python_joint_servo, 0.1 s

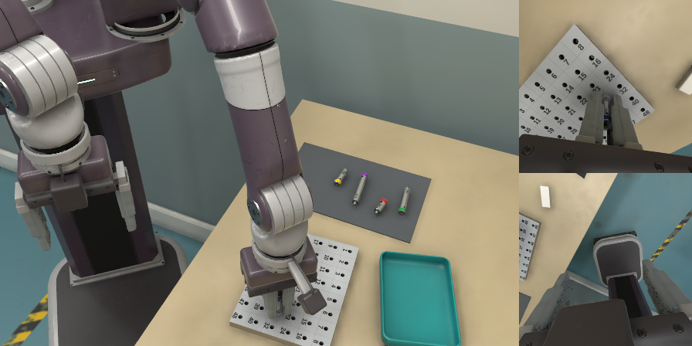R joints -35 25 29 84 0 43 35, 410 54 208, 0 0 -100, 0 -100 0, 94. L joints 12 51 30 73 0 26 167, 486 283 35, 0 0 -100, -2 -100 0, 12. Torso joints 774. Camera 892 140 722, -69 20 -70, 29 96 -1
right.servo_j([-0.606, 0.429, 0.509, 1.458, -0.001, 0.746, 0.606])
right.gripper.move(0.094)
left.servo_j([0.215, 0.884, 0.526, 1.283, -0.006, 0.449, 2.908])
left.gripper.move(0.012)
torso.move(0.774)

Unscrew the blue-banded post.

left.servo_j([0.216, 0.882, 0.525, 1.284, -0.003, 0.451, 2.904])
left.gripper.move(0.022)
